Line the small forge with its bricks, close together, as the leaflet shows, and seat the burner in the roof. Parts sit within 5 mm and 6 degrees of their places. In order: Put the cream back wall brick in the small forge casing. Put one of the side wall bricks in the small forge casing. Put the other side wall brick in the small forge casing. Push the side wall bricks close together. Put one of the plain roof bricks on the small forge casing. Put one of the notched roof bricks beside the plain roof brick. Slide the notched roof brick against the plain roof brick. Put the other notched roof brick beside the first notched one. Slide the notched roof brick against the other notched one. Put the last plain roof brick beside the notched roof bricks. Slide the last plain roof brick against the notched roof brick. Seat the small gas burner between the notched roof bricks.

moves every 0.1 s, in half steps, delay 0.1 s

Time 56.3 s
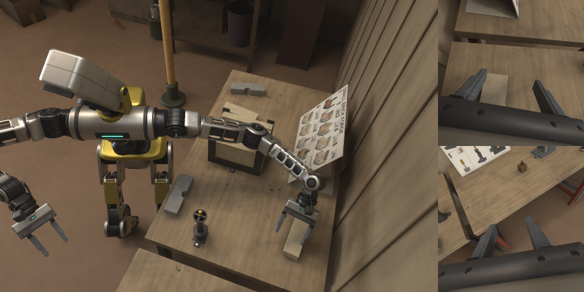C551 R385748348557561446431500428052e293712417 L573775373467573441413500549084e542738457

L564508567500492500500
L543504554500492500500
L524502538
L510500520
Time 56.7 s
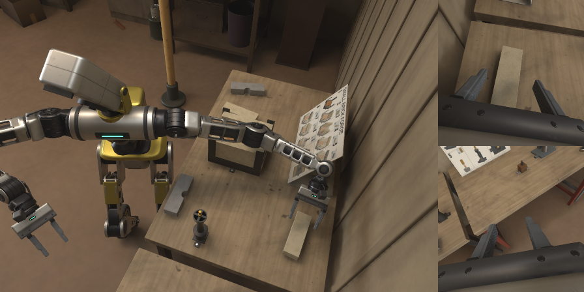C551 R385748348557561446431500428052e293712417 L587776387470573438410501544084e542738458

hold
hold
hold
L494516491500500500495
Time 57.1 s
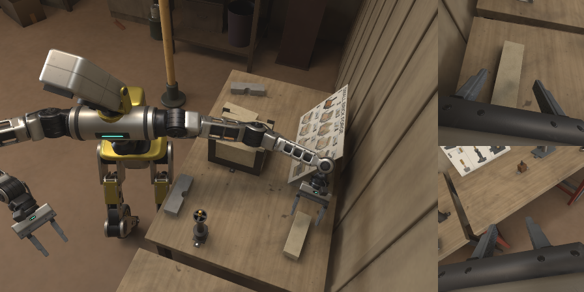C551 R385748348557561446431500428052e293712417 L588776389471573439410500544084e542738459

L491534484500500500488
L488552475
L488560470
L489554472
